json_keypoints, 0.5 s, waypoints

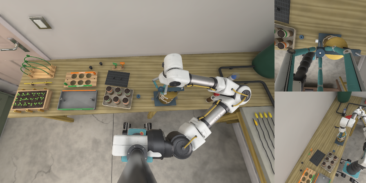R 378 -161 235, 0 0 -100, -38 -93 0, 40, tips 0 -26 199, 23 13 200, -23 13 200. Base. Camera 72 -7 962, 36 1 -93, 2 -100 0
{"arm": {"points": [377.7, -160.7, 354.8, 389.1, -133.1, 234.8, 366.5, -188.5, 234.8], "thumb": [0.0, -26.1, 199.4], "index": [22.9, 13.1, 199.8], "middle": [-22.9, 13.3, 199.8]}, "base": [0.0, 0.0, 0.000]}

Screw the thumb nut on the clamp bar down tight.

{"arm": {"points": [376.5, -160.7, 354.5, 389.9, -149.1, 234.6, 364.7, -172.4, 234.4], "thumb": [0.0, -14.1, 197.5], "index": [7.4, 4.1, 196.1], "middle": [-7.2, 4.5, 196.2]}, "base": [0.0, -0.1, 0.000]}
